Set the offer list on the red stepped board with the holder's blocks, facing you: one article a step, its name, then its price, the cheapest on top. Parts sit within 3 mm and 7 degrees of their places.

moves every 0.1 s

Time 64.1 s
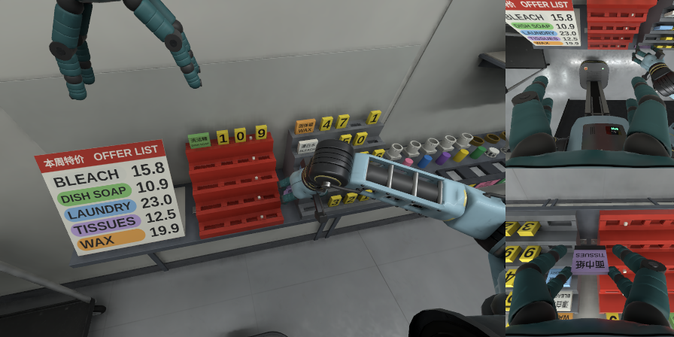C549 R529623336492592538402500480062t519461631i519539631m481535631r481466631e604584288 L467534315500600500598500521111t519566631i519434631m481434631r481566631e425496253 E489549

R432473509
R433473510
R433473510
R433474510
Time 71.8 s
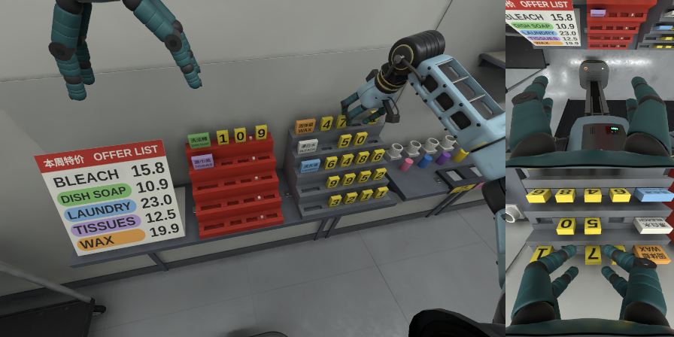C549 R578596383492592538402500479035t519474631i519525631m481526631r481474631e605570293 L467534315500600500598500521111t519566631i519434631m481434631r481566631e425495252 E489549

R565494518
R559497517
R546505517
R531515516
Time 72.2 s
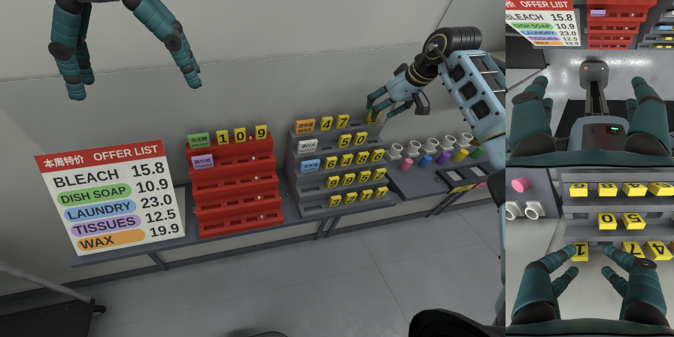C549 R596596389491592538402499479035t519474631i519525631m481526631r481474631e605567294 L467534315500600500598500521111t519566631i519434631m481434631r481566631e425495252 E489549

R517521512
R507523508
R501519503
R498513501
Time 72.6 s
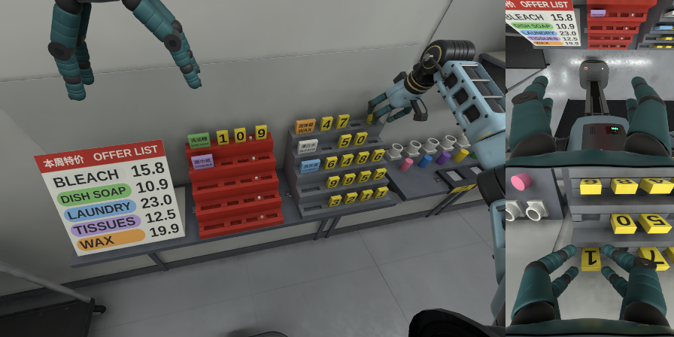C549 R599603392492592538402500480035t519474631i519525631m481526631r481474631e603568296 L467534315500600500598500521111t519566631i519434631m481434631r481566631e425495252 E489549

R498507499
hold
hold
hold
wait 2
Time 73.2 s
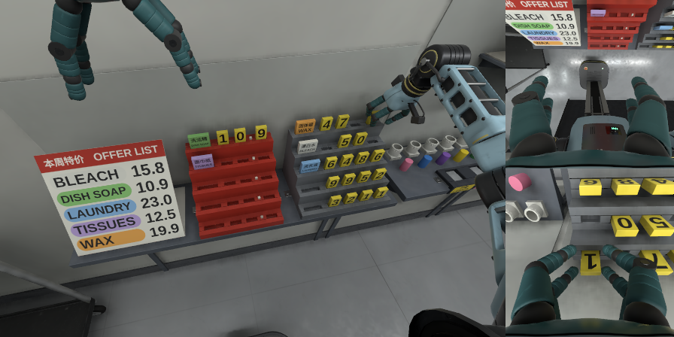C549 R599605392492592538402500480035t519474631i519525631m481526631r481474631e603569296 L467534315500600500598500521111t519566631i519434631m481434631r481566631e425495252 E489549

R499499498
R498499498
hold
R498498498
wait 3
Rm500494500r500506500
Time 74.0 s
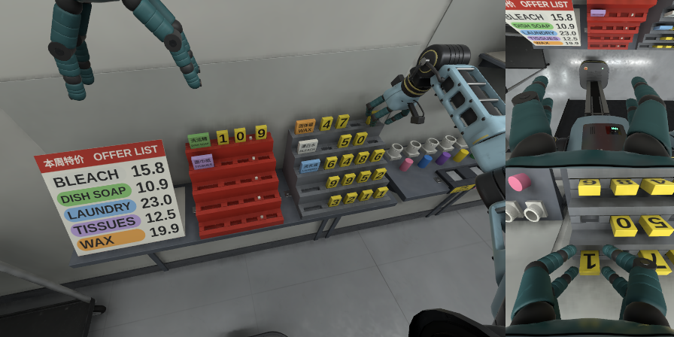C549 R599605392492592538402500480035t519474631i519525631m481526631r481475631e603569296 L467534315500600500598500521111t519566631i519434631m481434631r481566631e425495252 E489549

hold
hold
Rm500495500r500505500
Rm500492500r500507499
Rm500490499r500510498
Rm500488498r500512497
Rm500487496r500514496
Rm500487496
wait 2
R499494498
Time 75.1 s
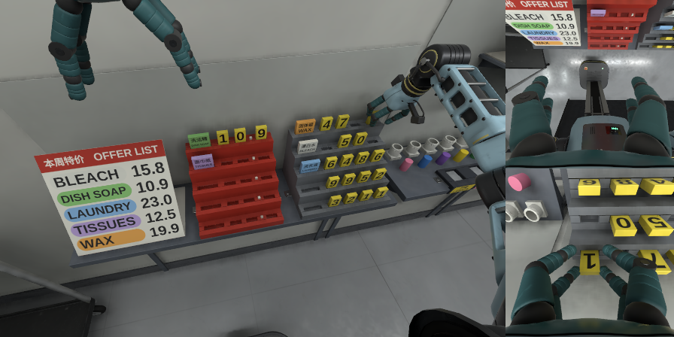C549 R599604392492592538402500480035t519474631i519525631m481521632r481478632e603569296 L467534315500600500598500521111t519566631i519434631m481434631r481566631e425495252 E489549

R499487498
R500473495
R499462489
R493460479
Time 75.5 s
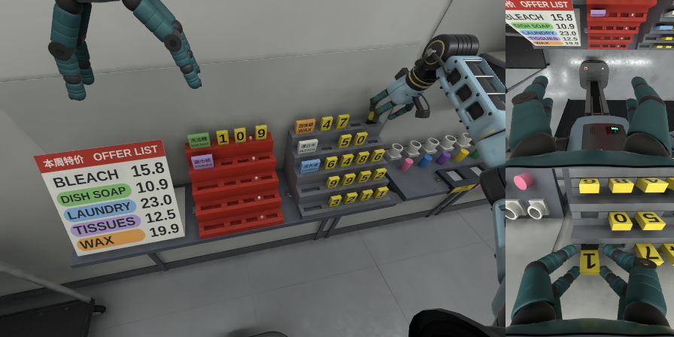C549 R599598391492592538402500480035t519474631i519525631m481521632r481478632e604567295 L467534315500600500598500521111t519566631i519434631m481434631r481566631e425495252 E489549

R483465470
R465478468
R448491469
R436500473
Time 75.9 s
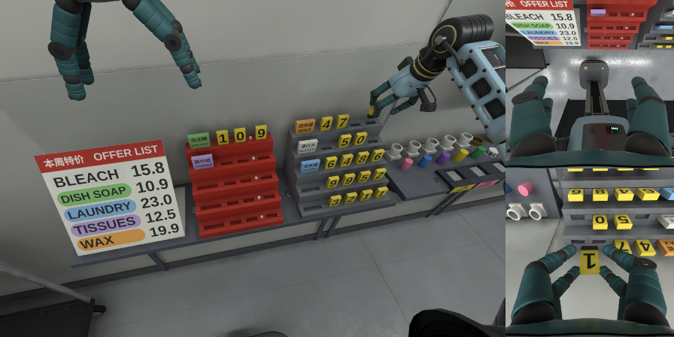C549 R593590384493592539402501480035t519474631i519525631m481521632r481478632e609566291 L467534315500600500598500521111t519566631i519434631m481434631r481566631e425495252 E489549

R430505475
R428506476
R427507476
R427507476
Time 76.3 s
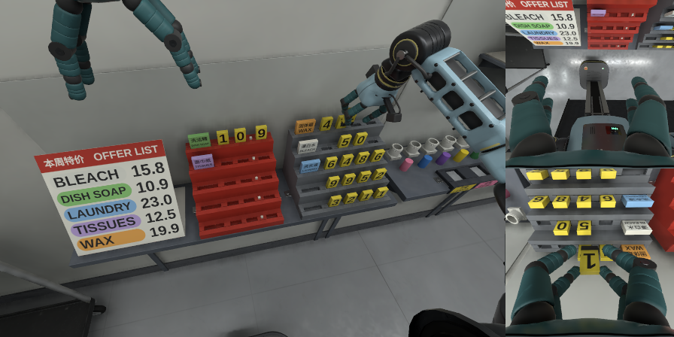C549 R568591375493592539402501480035t519474631i519525631m481521632r481478632e607569292 L467534315500600500598500521111t519566631i519434631m481434631r481566631e425495252 E489549

R427507477
R426507477
R426507477
R427507477
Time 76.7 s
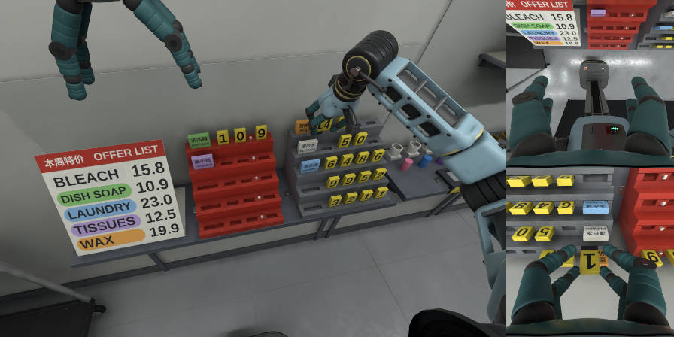C549 R545594368493592538402501480035t519474631i519525631m481521632r481478632e599573298 L467534315500600500598500521111t519566631i519434631m481434631r481566631e425495252 E489549

R427506477
R428506477
R428506476
R428506476
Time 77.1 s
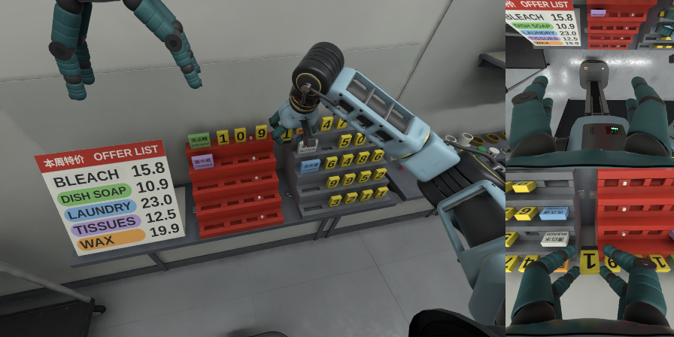C549 R522596361493592538402501480035t519474631i519525631m481521632r481478632e586576304 L467534315500600500598500521111t519566631i519434631m481434631r481566631e425495252 E489549

R427506477
R428507477
R429508479
R435512487
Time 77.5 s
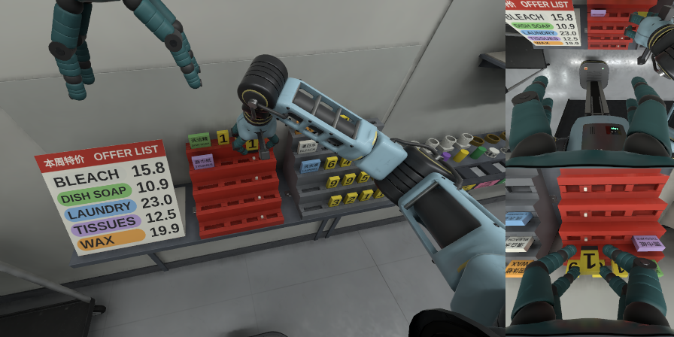C549 R502598355493592538402501480035t519474631i519525631m481521632r481478632e569577309 L467534315500600500598500521111t519566631i519434631m481434631r481566631e425495252 E489549

R444517497
R461523506
R476527511
R489525510
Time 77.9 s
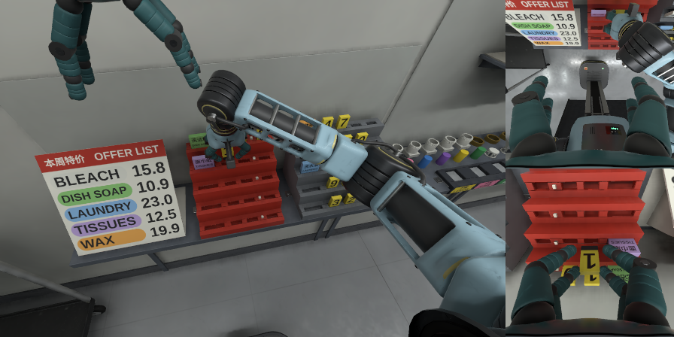C549 R484605355493592538402501480035t519474631i519525631m481521632r481478632e557578310 L467534315500600500598500521111t519566631i519434631m481434631r481566631e426495252 E489549

R497520507
hold
R501506501
hold
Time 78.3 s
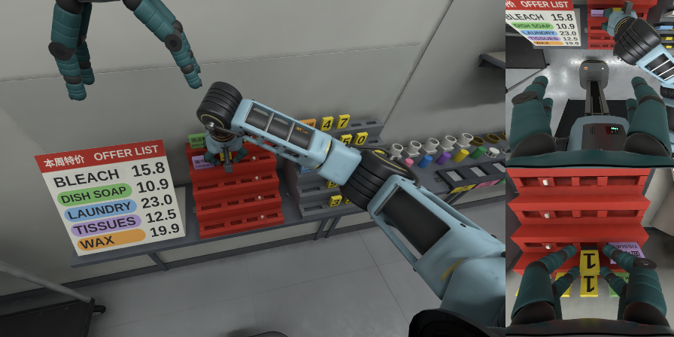C549 R483610357493592538402500480035t519474631i519525631m481521632r481478632e556580309 L467534315500600500598500521111t519566631i519434631m481434631r481566631e425495252 E489549

hold
hold
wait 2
R501499499
R502500499
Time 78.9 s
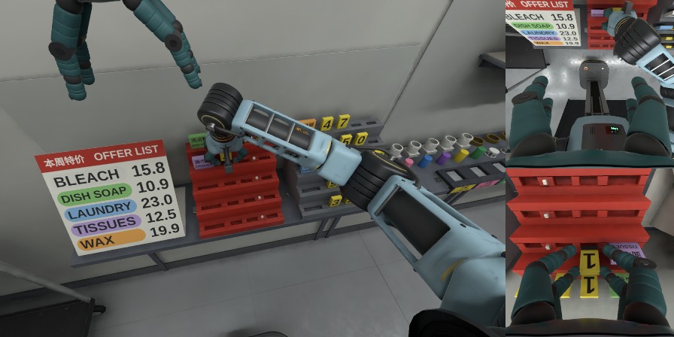C549 R483611357492592538402500480035t519474631i519525631m481521632r481478632e556580309 L467534315500600500598500521111t519566631i519434631m481434631r481566631e425495252 E489549

hold
hold
R501499499
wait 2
R500500499
R500501499
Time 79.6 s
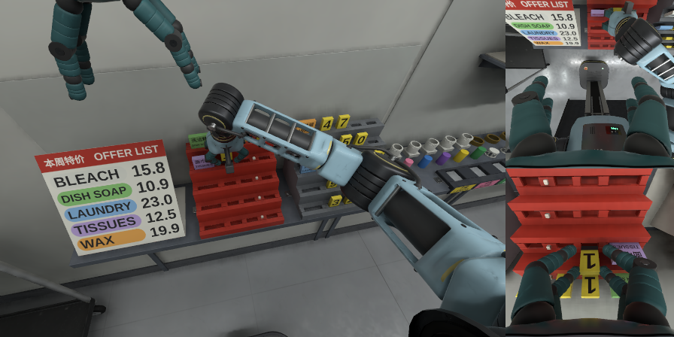C549 R484611357492592538402500480035t519474631i519525631m481521632r481478632e557580309 L467534315500600500598500521111t519566631i519434631m481434631r481566631e426495252 E489549

R500503498
R500504498
R500505498
R500506499
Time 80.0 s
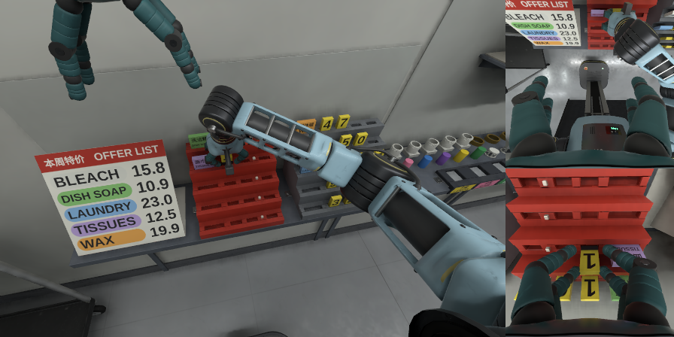C549 R484612357492592538402500480035t519474631i519525631m481521632r481478632e557580309 L467534315500600500598500521111t519566631i519434631m481434631r481566631e426495252 E489549

R500507499
R500507499
R500507499
R501506499
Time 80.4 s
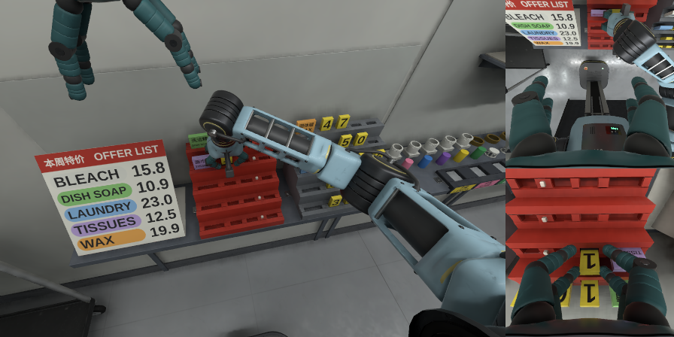C549 R483614357492592538402500480035t519474631i519525631m481521632r481478632e557581308 L467534315500600500598500521111t519566631i519434631m481434631r481566631e426495252 E489549

hold
hold
hold
hold
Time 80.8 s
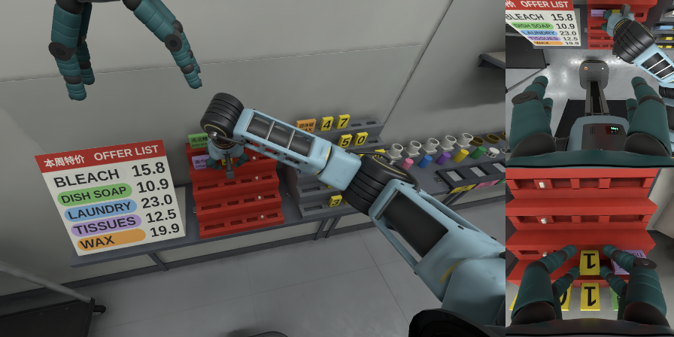C549 R484615357492592538402500480035t519474631i519525631m481521632r481478632e557582308 L467534315500600500598500521111t519566631i519434631m481434631r481566631e425495252 E489549

Rm500501500r500499500
Rm500508500r500492500
Rm500510500r500490500
Rm500510499r500490499
Rm500502499r500498499
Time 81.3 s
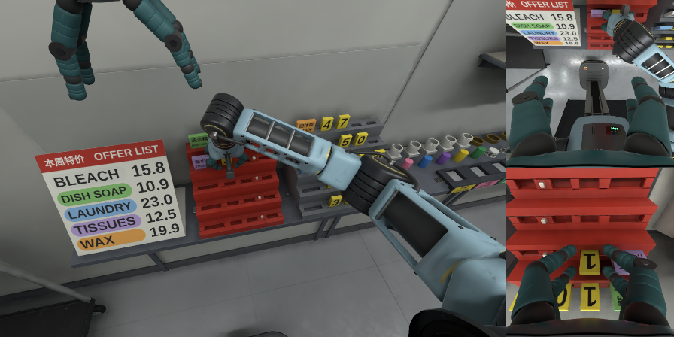C549 R484616357492592538402500480035t519474631i519525631m481528632r481470632e557582308 L467534315500600500598500521111t519566631i519434631m481434631r481566631e425495252 E489549

Rm500500499r500503499
Rm500497500r500505500
Rm500495500
Rm500495501
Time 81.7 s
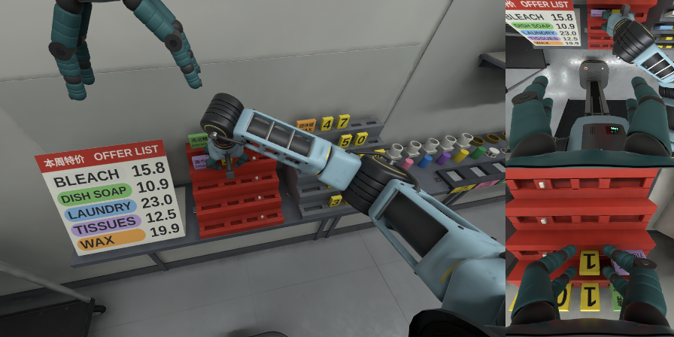C549 R484616357492592538402500480035t519474631i519525631m481527631r481472631e557582308 L467534315500600500598500521111t519566631i519434631m481434631r481566631e426495252 E489549

Rm500499500
Rm500501500
Rm500502500
Rm500502500
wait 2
R500492498
